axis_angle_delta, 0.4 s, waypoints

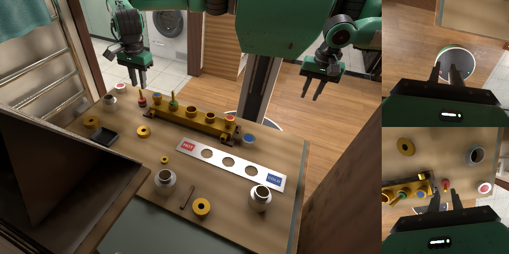R 473 -435 111, 1 0 -100, -17 -99 -1, 28. L 380 140 118, 0 0 -100, -16 -99 0, 26. Camera 1075 -76 560, -69 -19 -70, -27 96 1

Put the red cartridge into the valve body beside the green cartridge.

right position: 0.1 0.0 -3.7; rotation: 0.30 0.95 -0.01 0.2
left position: 0.0 0.0 0.0
